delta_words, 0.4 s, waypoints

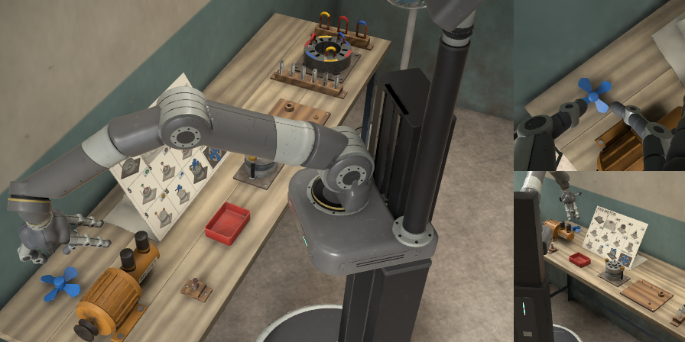R -511 1307 1113, -7 96 26, 91 -5 42, 38, tips 0 -32 176, 30 125 156, 0 29 178, -30 125 157. Base. Camera 1442, 0 68 73, 100 1 0

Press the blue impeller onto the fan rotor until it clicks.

R left 8 down 57 tipleft 1t500500500i500499500m500500500r500500500 B500500500
